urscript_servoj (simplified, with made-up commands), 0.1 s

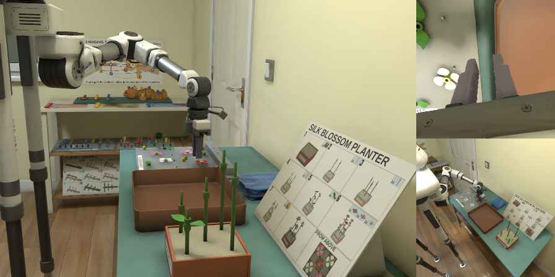R joints -62 103 106 121 87 70 113, 649 33 103, 0 0 -100, 18 -98 0, 20. Torso joints 679. Base. Camera 434 -1248 466, 19 95 -23, 98 -19 2
servoj([-1.0880, 1.7928, 1.8502, 2.1174, 1.5172, 1.2171, 1.9706])
rq_move(208)
set_torso([0.679])
set_base([0.000, 0.000, 0.0000])

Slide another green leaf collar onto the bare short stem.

servoj([-1.1568, 1.7724, 1.8914, 2.0439, 1.5374, 1.1955, 2.0485])
